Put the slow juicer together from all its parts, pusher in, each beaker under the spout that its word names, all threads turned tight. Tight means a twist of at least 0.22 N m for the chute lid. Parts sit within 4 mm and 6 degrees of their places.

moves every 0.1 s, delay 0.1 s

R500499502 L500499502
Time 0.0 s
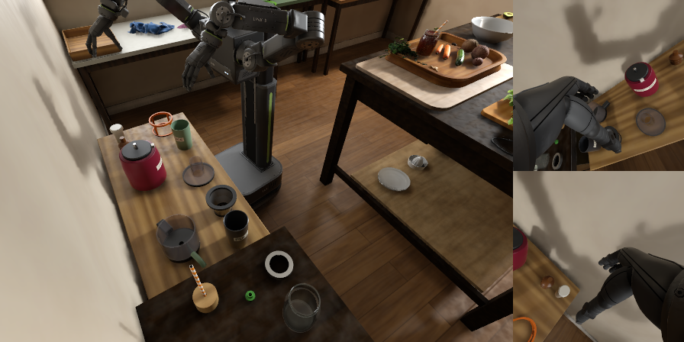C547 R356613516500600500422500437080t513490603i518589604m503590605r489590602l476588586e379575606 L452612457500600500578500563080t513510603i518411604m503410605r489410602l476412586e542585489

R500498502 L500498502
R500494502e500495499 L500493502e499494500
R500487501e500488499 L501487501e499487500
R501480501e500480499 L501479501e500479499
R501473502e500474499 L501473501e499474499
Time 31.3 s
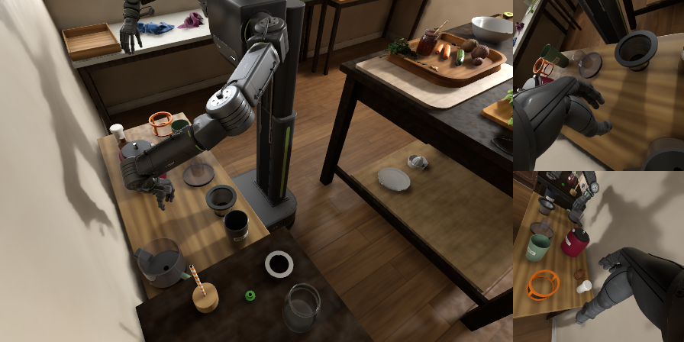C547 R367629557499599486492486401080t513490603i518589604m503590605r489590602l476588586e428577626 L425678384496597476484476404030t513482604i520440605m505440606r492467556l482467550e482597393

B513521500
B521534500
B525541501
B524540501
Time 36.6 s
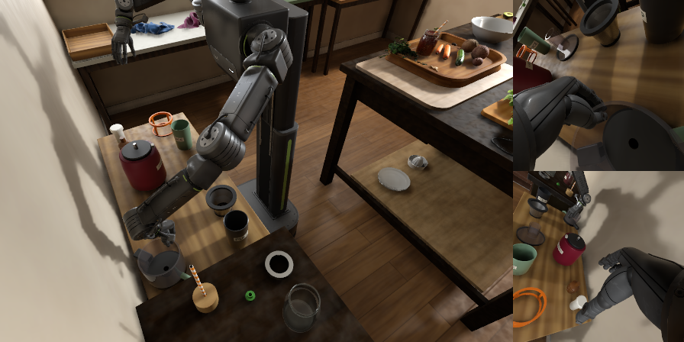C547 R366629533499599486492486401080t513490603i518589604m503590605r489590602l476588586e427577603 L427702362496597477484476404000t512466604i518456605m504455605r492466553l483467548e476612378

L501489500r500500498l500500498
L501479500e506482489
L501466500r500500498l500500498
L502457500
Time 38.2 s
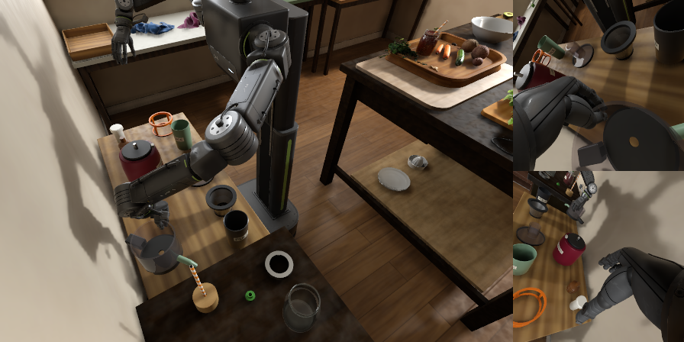C547 R367629533499599486492486401080t513490603i518589604m503590605r489590602l476588586e427577603 L425679369498597476492476403000t512466604i519456605m504455605r491465547l482465543e485596369

L484461564500482500500e499477497
L484460565500481500500e497476498
L483459565500481500500e490477501
L484459565500481500500e486478503
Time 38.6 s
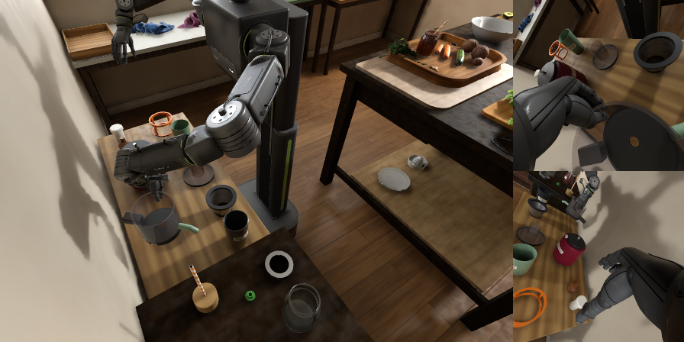C547 R366629534499599486492486401080t513490603i518589604m503590605r489590602l476588586e427577603 L420667389503597475511475404000t512466604i519456605m504455605r491465547l482465543e485588368

L483458564500480501500e482477505
L483458565500480501500e478474508
L483458564500480501500e475474510
L484457564500480500500e472472513
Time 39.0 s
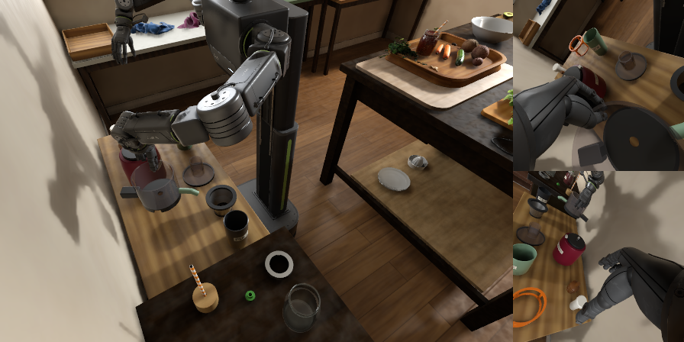C547 R366629534499599486492486401080t513490603i518589604m503590605r489590602l476588586e427577603 L415655409507597476531475408000t512466604i519456605m504455605r491465547l482465543e479580370

L484458563500480500500e470471516
L485461559500479500500e468469520
L486466554500478500500e470471521
L489473546500476500500e473475521
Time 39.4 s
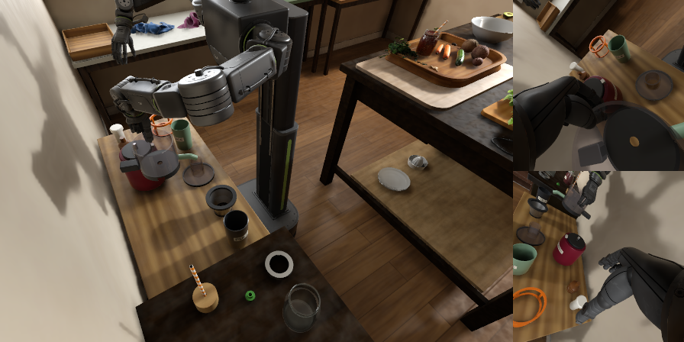C547 R366629534499599486492486401080t513490603i518589604m503590605r489590602l476588586e427577603 L410642429512597478550475417000t512466604i519456605m504455605r491465547l482465543e469571376

L492481537500475500500e478478519
L495487529500474500500e482480517
L497492523500474500500e485482516
L498495519500473500500e486485515
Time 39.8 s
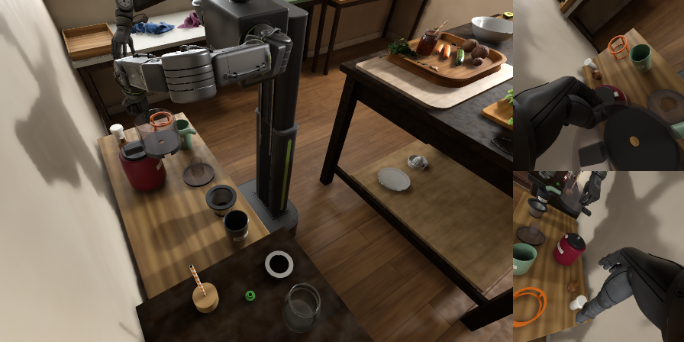C547 R366629534499599486492486401080t513490603i518589604m503590605r489590602l476588586e427577603 L407636441518597482571475434000t512466604i519456605m504455605r491465547l482465543e463565381

L499497517500473500500e487486515
L499498515500473500500
L498499512500474499500t503472485r500499500
L496500509500474499500
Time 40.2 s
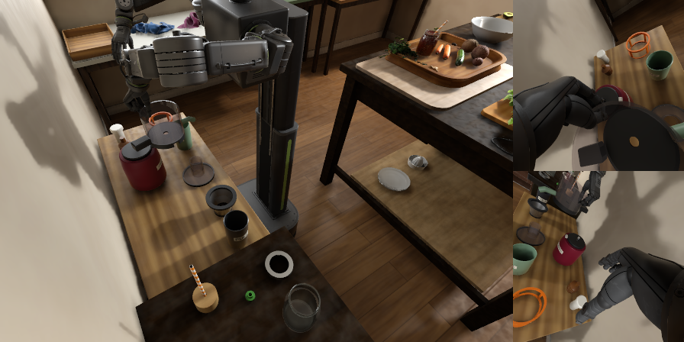C547 R366629534499599486492486401080t513490603i518589604m503590605r489590602l476588586e427577603 L406636446522597488587475457000t512466604i519456605m504455605r491465547l482465543e460561386

L494500506500474499500
L491501503500474500500
L487501501500474500500
L482503497500474500500e486499515
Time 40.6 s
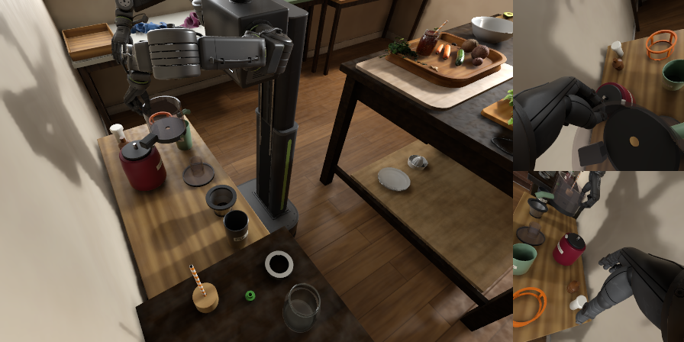C547 R366629534499599486492486401080t513490603i518589604m503590605r489590602l476588586e427577603 L404636449525597495595475483000t512466604i519456605m504455605r491464547l482465543e456560389

L476504494500474500500
L470505489500474500500
L465506485500474500500
L463507483500474499500
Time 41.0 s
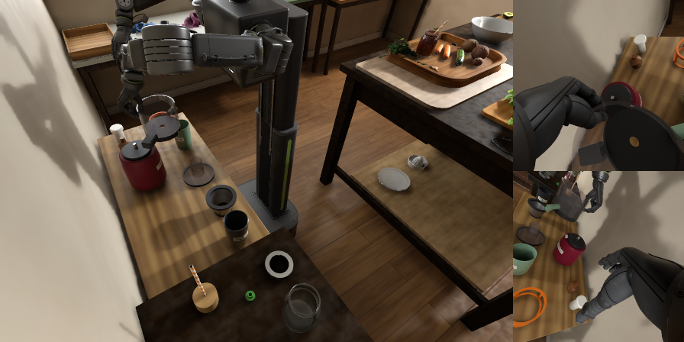C547 R366629534499599486492486401080t513490603i518589604m503590605r489590602l476588586e427577603 L396638447525597502596475510000t512466604i519456605m504455605r491464547l482465543e451561394

L462507482500474499500
L463507482500474499500
L463507483499474500500
L464509483499474500500e482514523
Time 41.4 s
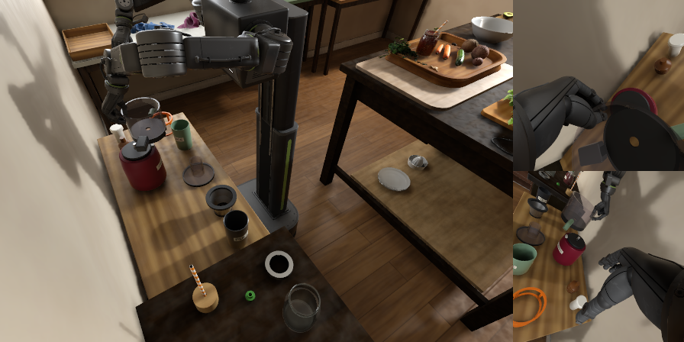C547 R366629534499599486492486401080t513490603i518589604m503590605r489590602l476588586e427577603 L383641442525596510589474537000t512466604i519456605m504455605r491464547l482465543e446566399

L467511484500475500500e481517524
L475518488500480500500e486517520
L485524492500487500500
L494520496
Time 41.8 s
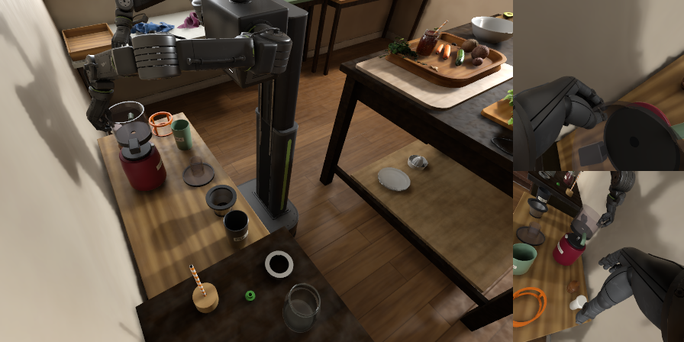C547 R366629534499599486492486401080t513490603i518589604m503590605r489590602l476588586e428577603 L372645438522596515577474558000t512466604i519456605m504455605r491464547l482465543e441571406

hold
hold
hold
L502499500
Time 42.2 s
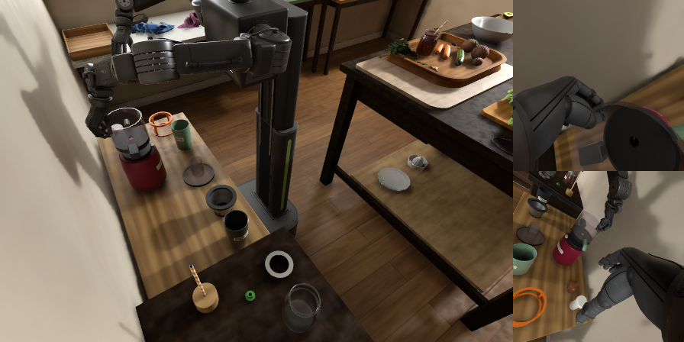C547 R366629534499599486492486401080t513490603i518589604m503590605r489590602l476588586e428577603 L371650437521597516575474561000t512466604i519456605m504455605r491464547l482465543e441573407

hold
L502501500501499499500
L503505500500498499500
L503508500500498498500
L503510500
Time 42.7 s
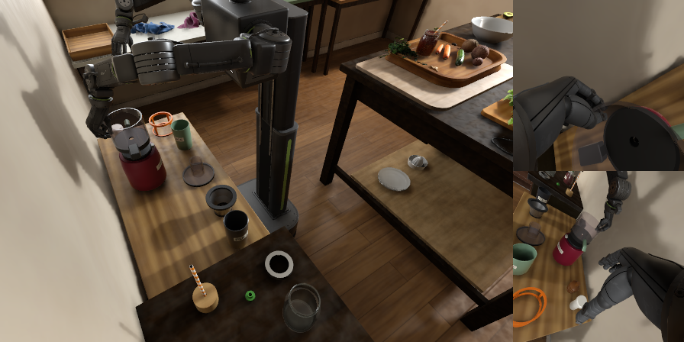C547 R366629534499599486492486401080t513490603i518589604m503590605r489590602l476588586e428577603 L371651438521596516574474562000t512466604i519456605m504455605r491464547l482465543e440574407

L502510500500499499500
L502511500
L502511500t502473485m500515491
L502511500
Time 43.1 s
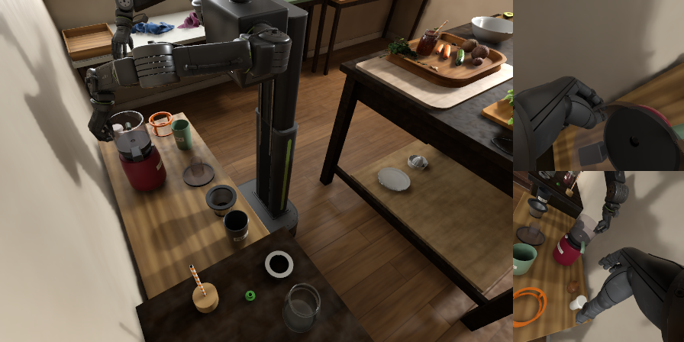C547 R366629534499599486492486401080t513490603i518589604m503590605r489590602l476588586e428577603 L372655438522596516573473563000t512466604i519456605m504455605r491464547l482465543e440577408

L502511500
L502512500
L502512500
L501511500e499515500
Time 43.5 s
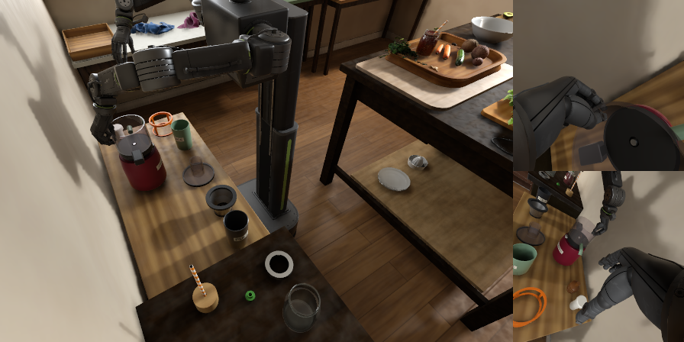C547 R366629534499599486492486401080t513490603i518589604m503590605r489590602l476588586e428577603 L372659438522596516573473563000t512466604i519456605m504455605r491464547l482465543e439580408

L501509499e500516500
hold
L502501499
hold
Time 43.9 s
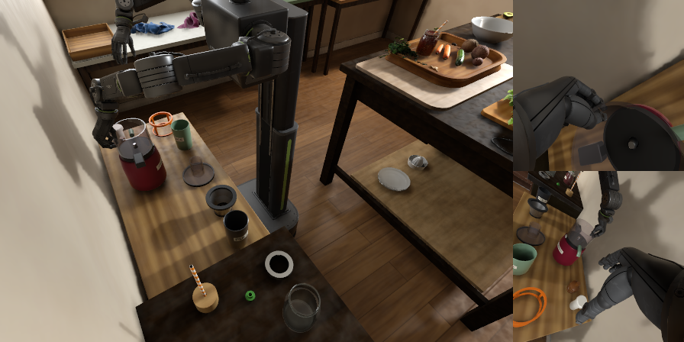C547 R366629534499599486492486401080t513490603i518589604m503590605r489590602l476588586e428577603 L371662438522596516573473563000t512466604i519456604m504455605r491464547l482465543e439583408

hold
hold
Lt502478490i498510496m500511494
Lt500492497i500503499m500504498
L502499500t500501500i500499500m500499500
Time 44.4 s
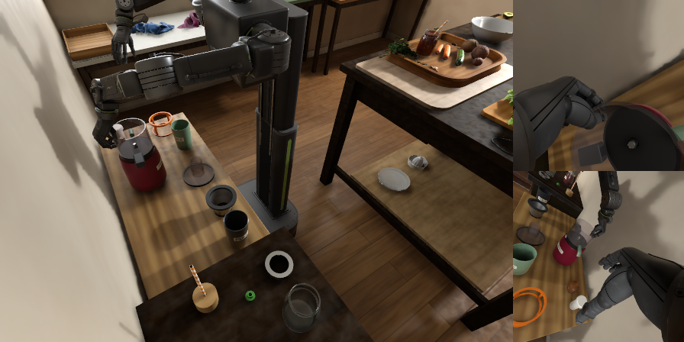C547 R366629534499599486492486401080t513490603i518589604m503590605r489590602l476588586e427577603 L372662438522596516573473563000t512467604i519455605m503456605r491464547l482465543e439583408

L502498500t500501500i500499500m500498500
Lt500501500i500498500m500498500
Lt500502500i500498500m500497500
Lt500505500i500494500m500494500r500501501l500500501
Lt501511500i500488500m501488500r500501504l501502502
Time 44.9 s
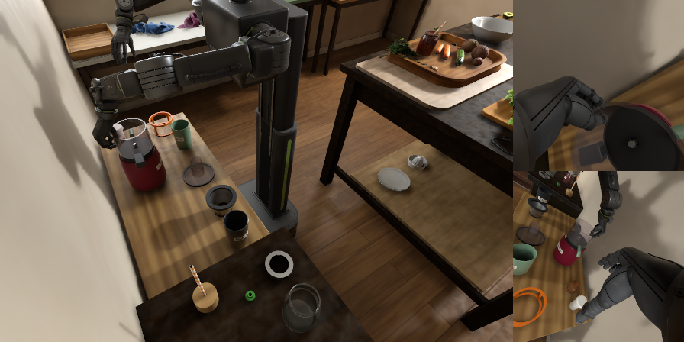C547 R366629534499599486492486401080t513490603i518589604m503590605r489590602l476588586e427577603 L372661438522596516573473563004t512470604i519453605m504453605r491464547l482465543e439583408

L501499499t501512500i501488500m501488500r500501503l500502504
Lr500501505l500501503
Lt500504500r500501504l500500502
Lr500501504l500500501
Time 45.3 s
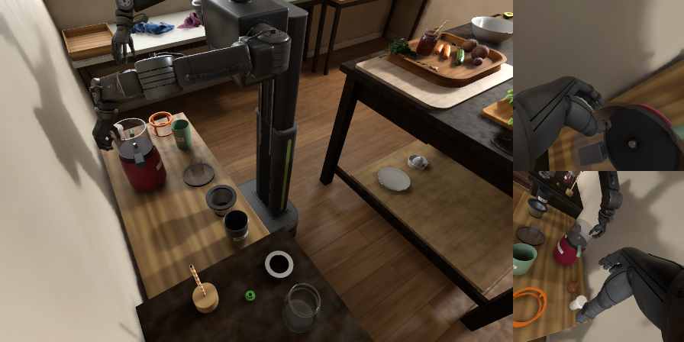C547 R366629534499599486492486401080t513490603i518589604m503590605r489590602l476588586e427577603 L371661438522596516573473563028t512481604i520441605m505440605r492466552l482467546e439583408

Lr500500502l500500501
Ri501500500r500493501l500499501 Lr500500502l500500501
Rm501500500r500468497l501483506 Li500499500l501500501
Ri502500500m502500500r501447476l505456499 Ll501500501
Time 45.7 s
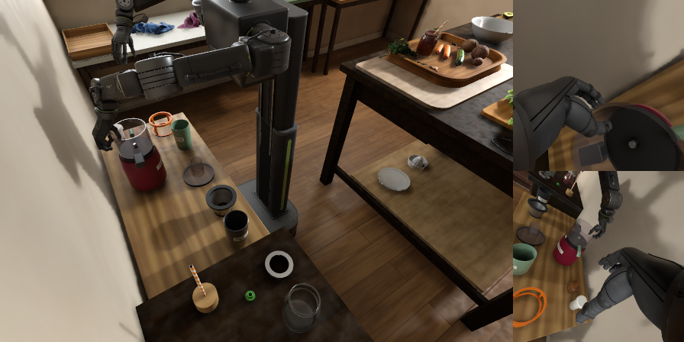C547 R366629534499599486492486401080t513490603i518589604m503590605r490586603l476587586e427577603 L371661438522596516573473563029t512482604i520440605m505440605r492466555l482467548e439583408

Rr502453458l506447476 Ll500500501
Rr502475461l504463460 Ll500500501
Rr500496477 Ll500500502
Rr500500493l500501485
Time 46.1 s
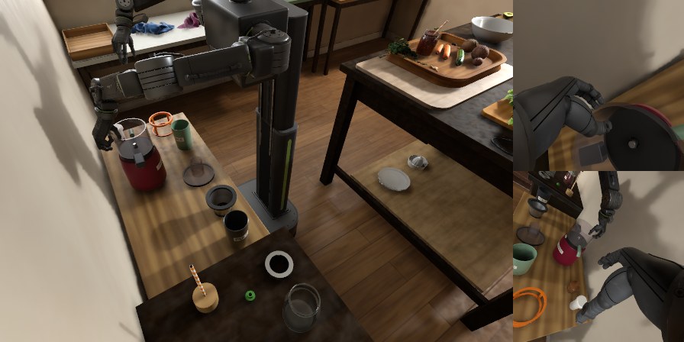C547 R366629534499599486492486401080t513489603i520589604m505590605r491533563l482532560e427577603 L371661438522596516573473563030t512482604i520439605m505440605r492466556l482467549e439583408

Rr500500495l501501495
R503505498t500505501i500492501m500494500 L502493500
R506515495501499500500t500511501i500486501m500489500 L502481500
R510530490503499500500t500511501i500486501m500488500l500500499 L504468498500501501500
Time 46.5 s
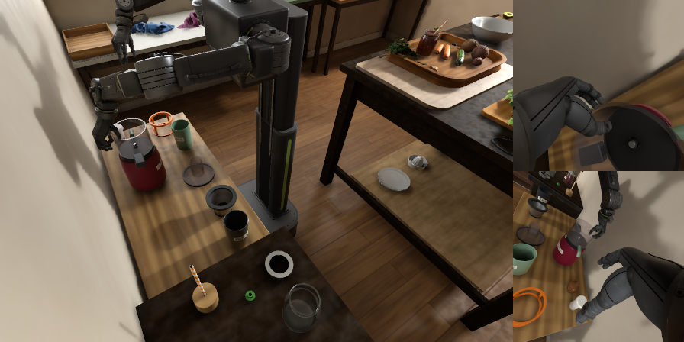C547 R367630533499599486492486401080t513492604i520584605m505587605r491534557l482533551e427577603 L372660438522596516573473563030t512482604i520439605m505440605r492466556l482467550e440582407

R514544486504498500500t500513500i500489500m500488500r500500499 L507459495
R516554482505497500500t500512500i500489500m500488500 L517457487499505502500e515468478
R518560481506497500500t500512500i500489500m500488500 L531461475498509503500e527465464
R519563480506497500500t500513500i500489500m500488500 L544466465497513504500e539466453
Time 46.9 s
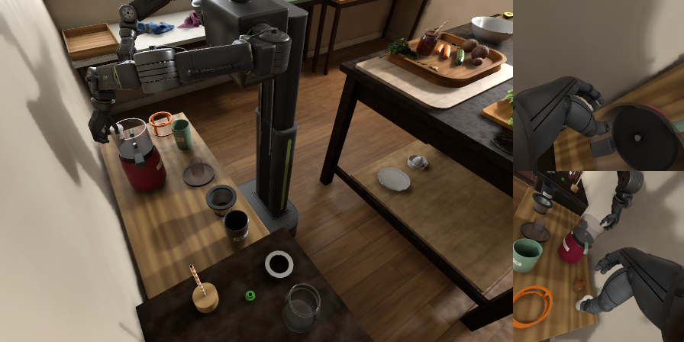C547 R370644529500600490494490401050t513507604i520569606m505571605r492534556l482533550e422579601 L374649436521597515575475561030t512482604i520439605m505440605r492466556l482467550e444573401

R520564480506497501500t500511500i500495500m500488500 L553470459497515504500e550470447
R520564479506497501500t500509500i500494500m500495500 L557472456498516504500e557474448
R520564480506497501500t500503500m500496500 L558473456498516504500e563478451
R519564480506497501500t500499500i500498500 L558473456498516505500e570482454
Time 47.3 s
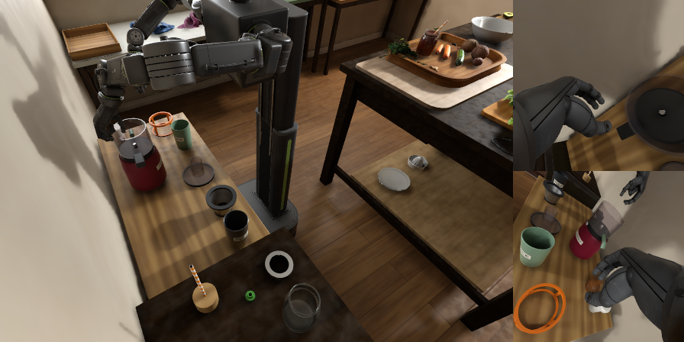C547 R375664523500600497498497400027t513520605i520560606m505560605r492534556l482533550e414585596 L389639422517598509585481549030t512482604i520439605m505440605r492466556l482467550e460564384

R518562481505497501500t500507499i500495499m500494499r500500499l500500499 L558474456498516505500e575487459
R515555484504498501500t500501500i500499500m500499500r500501500l500499500 L559475456498517505500
R511545489503499500500t500501500r500501500l500499500 L559477456498517505500
R507531494i500502500r500500501l500500501 L560480455498518505500
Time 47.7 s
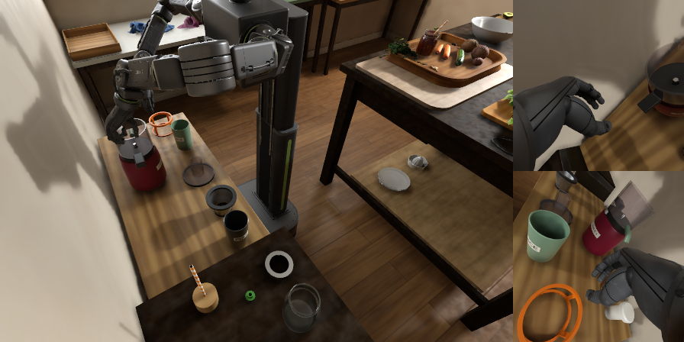C547 R380684517500600502501502400021t513522604i520556605m505556605r492534555l482533550e406593589 L406631408512599504593487534030t512482604i520439605m505440605r492466556l482467550e485561371

R504517498 L561483455499519506500
L563487455499520506500
L563491456499521507500
R501500500r500500499 L564495456500521507500
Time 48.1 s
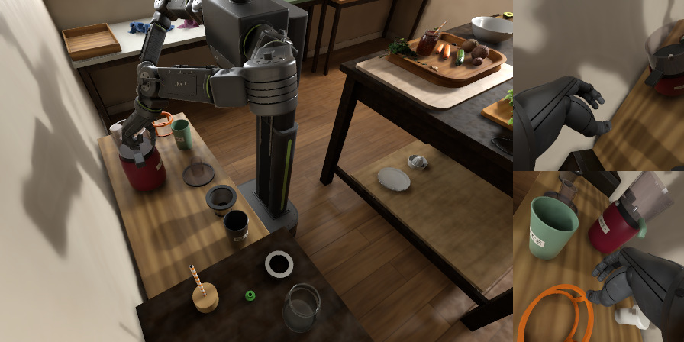C547 R381690517500600503501503400024t513521605i520558605m505558605r492534556l482533550e404596587 L424626393506600501599494514030t512482604i520439605m505440605r492466556l482467550e517568365

L564499456500522508500
L564503456501523508500
L564506456501523508500
L563509457501523508500
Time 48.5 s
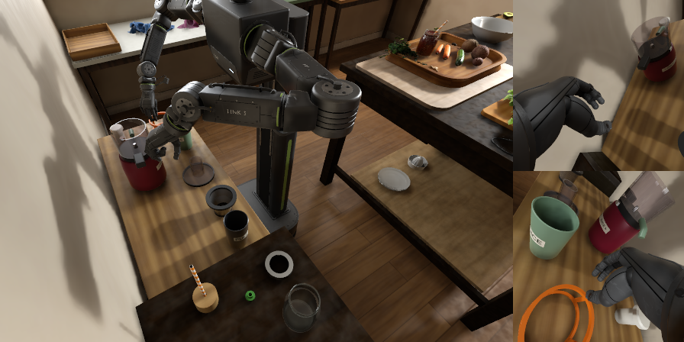C547 R381690516500600503501503400024t513521604i520558605m505558605r492534555l482533550e404596587 L444625379497600501599503490030t512482604i520439605m505440605r492466556l482467550e545584372

L562510458502523508500
L556510462502521508500e531526526
L548508468502518506500e520520519
L535506478502513505500
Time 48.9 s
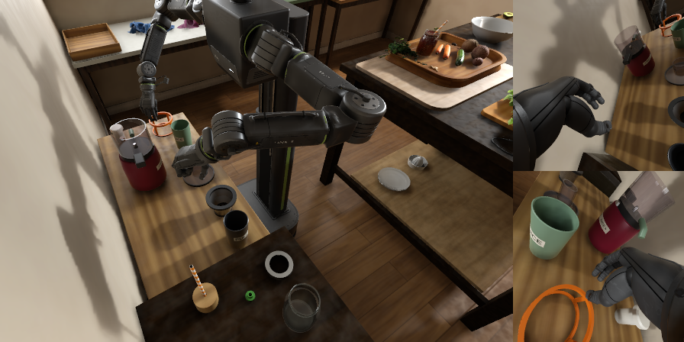C547 R381690516500600503501503400024t513521604i520558605m505558605r492534555l482533550e404596587 L461628366489599504594512467030t512482604i520439605m505440605r492466556l482467550e557593381

L521503487
hold
hold
hold
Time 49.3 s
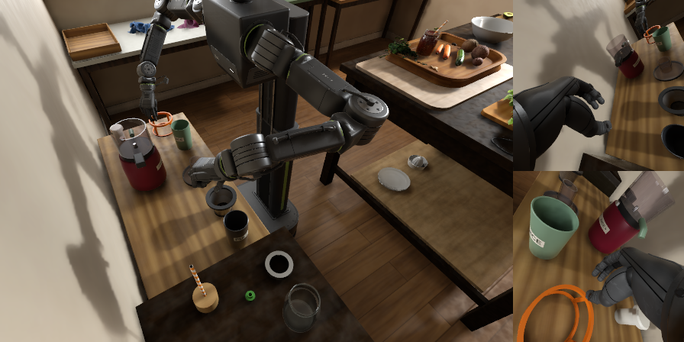C547 R381690516500600503501503400024t513521604i520558605m505558605r492534555l482533550e404596587 L468629362486599507590515459030t512482604i520439605m505440605r492466556l482467550e558595383

L501500501
hold
hold
hold
L500500501
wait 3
R500508501
R500517501500499501500
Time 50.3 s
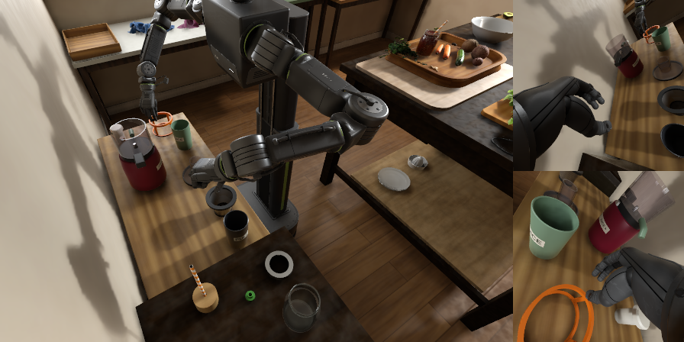C547 R381690516500600503501503400024t513521604i520558605m505558605r492534555l482533550e404596587 L468630362487599507590515459030t512482604i520439605m505440605r492466556l482467550e558595383

R500527502
R500531502
R500529502
R500524501
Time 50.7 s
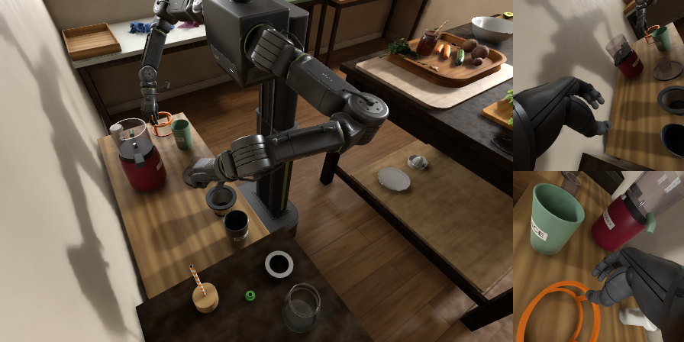C547 R381698517500600503501503400024t513521604i520558605m505558605r492534555l482533550e402601584 L468630362487599507590515459030t512482604i520439605m505440605r492466556l482467550e558595383

R501516501
hold
hold
hold
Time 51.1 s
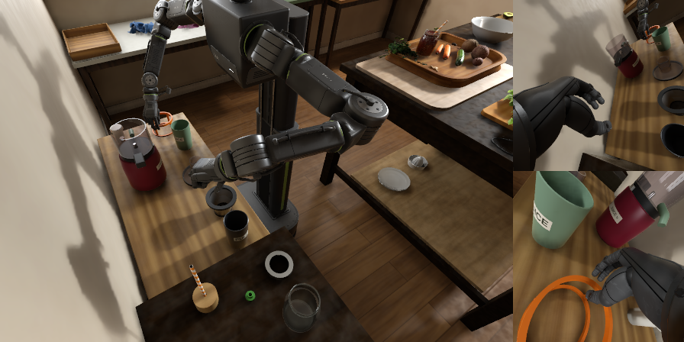C547 R381703517499600503502503400024t513521604i520558605m505558605r492534555l482533550e402604582 L468630362487599507590515459030t512482604i520439605m505440605r492466556l482467550e558595383

hold
hold
hold
R500499501
hold
hold
R500500501
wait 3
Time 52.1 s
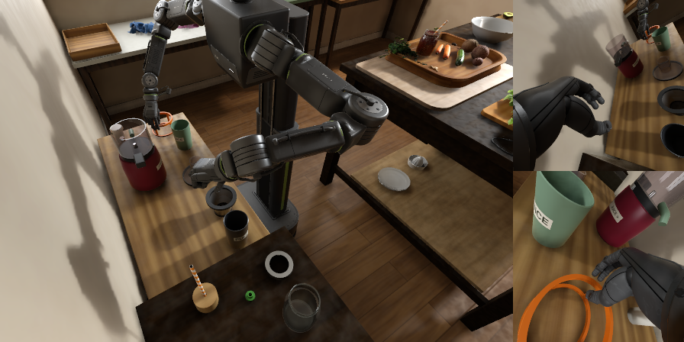C547 R381703517499600503501503400024t513521604i520558605m505558605r492534555l482533550e402604582 L468630362487599507590515459030t512482604i520439605m505440605r492466556l482467550e558595383

Rt500503500i500498500m500497500
Rt500505500i500496500m500495500
Rt500505500i500496500m500495500
Rt500504500i500495500m500495500
Rt500504500i500495500m500495500
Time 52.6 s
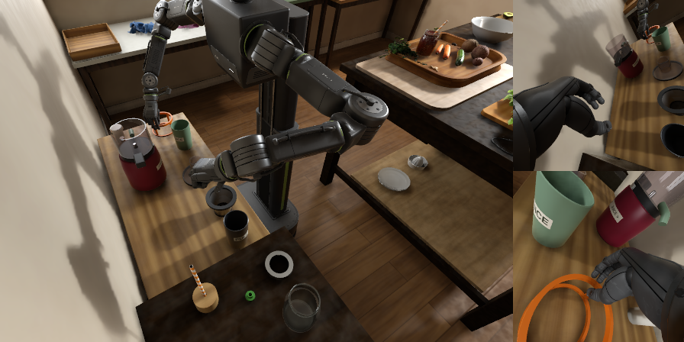C547 R381703517499600503501503400014t513526605i520554605m505553605r492534555l482533550e402604582 L468630362487599507590515459030t512482604i520439605m505440605r492466556l482467550e558595383

Rt500504500i500495500m500495500
Rt500504500i500495500m500495500
Rt500505500i500495500m500495500
Rt500505500i500495500m500494500
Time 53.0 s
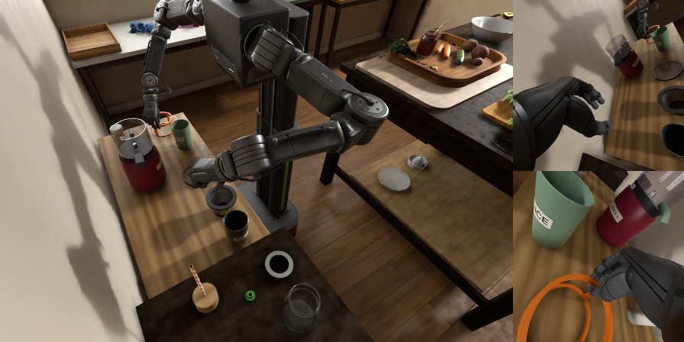C547 R381703517499600503501503400004t513530605i520548605m505547606r492534555l482533550e402604582 L468630362487599507590515459030t512482604i520439605m505440605r492466556l482467550e558595383

Rt500505500i500495500
Rt500506498i499497499m500497498
Rt502518492i498493496m499492495r500500498l501500498
Rt504529484i497488493m499487491
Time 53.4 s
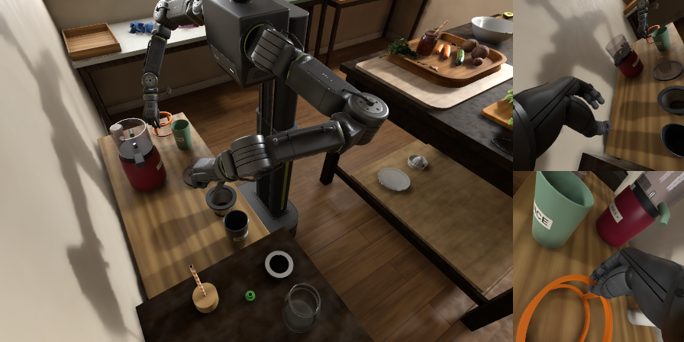C547 R381703517499600503501503400000t513532605i520545605m505544605r492534555l482533550e402604582 L468630362487599507590515459030t512482604i520439605m505440605r492466556l482467550e558595383

Rt504531483i497486493m499486491r500500497
Ri497485493m499485491l501500498
Rt503529484r500500498
R501498501r500500498l500500498
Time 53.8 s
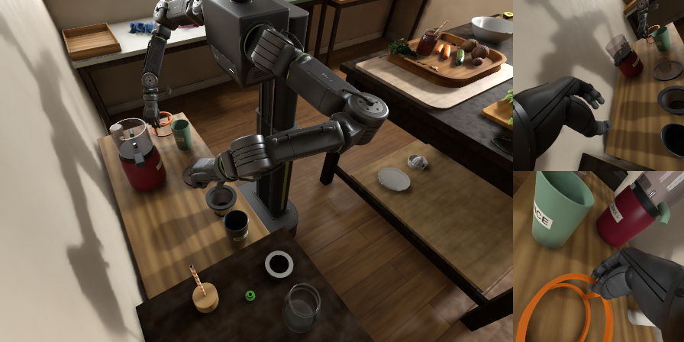C547 R381703517499600503501503400000t514534604i515546605m505543604r492534552l483533548e402604582 L468630362487599507590515459030t512482604i520439605m505440605r492466556l482467550e558595383

R501490501i501483492m499488493r500500498l500500498
R500479501
R500467500t500529484i501482492m499490494r500500498l500500498
R501459500
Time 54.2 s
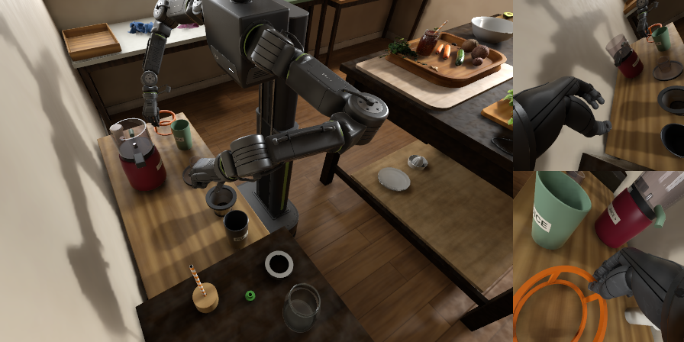C547 R381698517499600503501503400000t516534604i519546605m505541604r492533550l482533546e403601584 L468630362487599507590515459030t512482604i520439605m505440605r492466556l482467550e558595383

R501459500t499529484i498484492r500501498l500501498
R501464501
R501476500
hold
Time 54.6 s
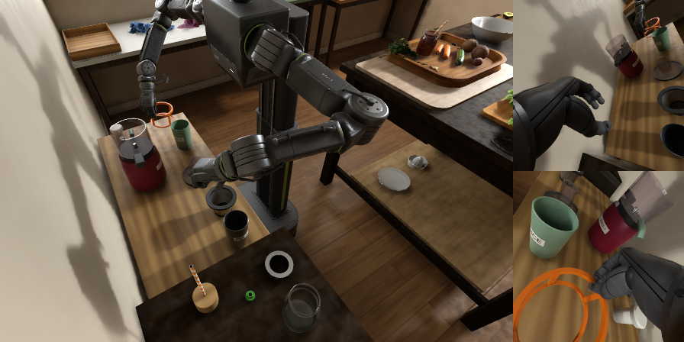C547 R381687517499600503501503400000t515534604i516546605m505542604r492534548l482534544e405594588 L468630362487599507590515459030t512482604i520439605m505440605r492466556l482467550e558595383

Rt499529484i500483492r500501499l500501499
hold
R501499501
hold
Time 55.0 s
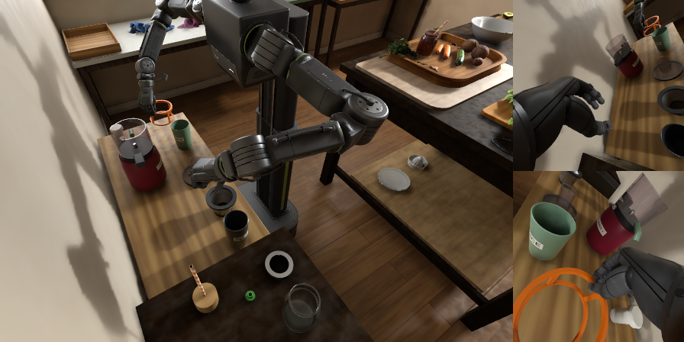C547 R381686517499600503501503400000t515534604i518546605m506542604r492535547l482535543e406594589 L468630362487599507590515459030t512482604i520439605m505440605r492466556l482467550e558595383

Rt498529484r499501499
R501498500
R501488494
R500476487500500499500
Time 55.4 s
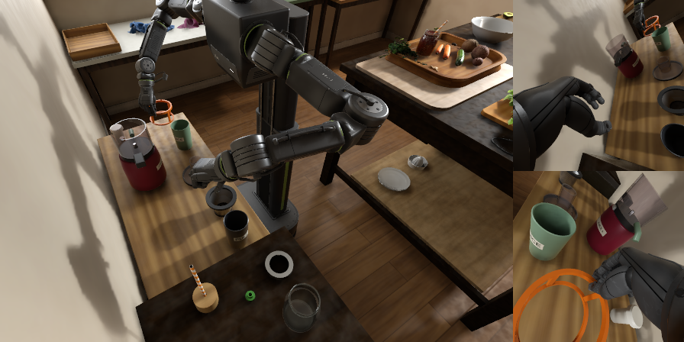C547 R381685516499600503501503400000t514534604i518546605m506542604r491536547l482535543e406594589 L468630362487599507590515459030t512482604i520439605m505440605r492466556l482467550e558595383

R500460477
R501448470499500499500
R501439465t497529484i498484493
R501436463498500499500
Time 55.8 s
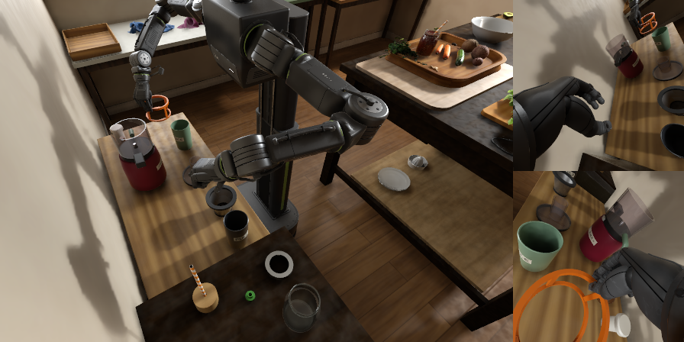C547 R381671508500600503501503400000t514534604i519546605m506543605r491536547l482535543e405591589 L468630362487599507590515459030t512482604i520439605m505440605r492466556l482467550e558595383

R501434462498500499500
R501434462498500499500i497488494m498486492e487492489
R502433462498500499500i497491495m498483490e485491487
R502433462498500499500t504527485i498493496m497481488e482490483
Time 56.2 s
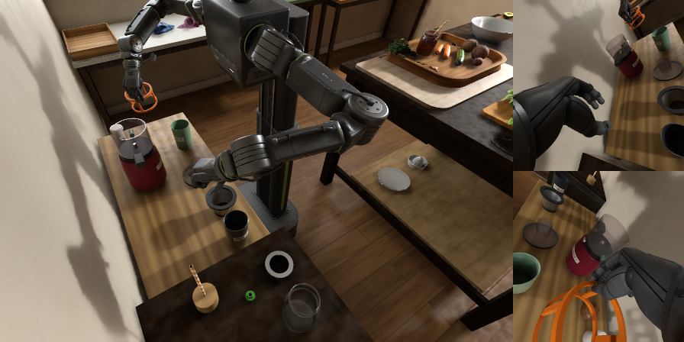C547 R381650496501600501501501400000t507535603i519541604m506547607r491536547l482535543e402588586 L468630362487599507590515459030t512482604i520439605m505440605r492466556l482467550e558595383

R502434461498500499500
R501437458498500499500
R501443452497500499500t507527486i498494498m498480488
R501451445497500499500
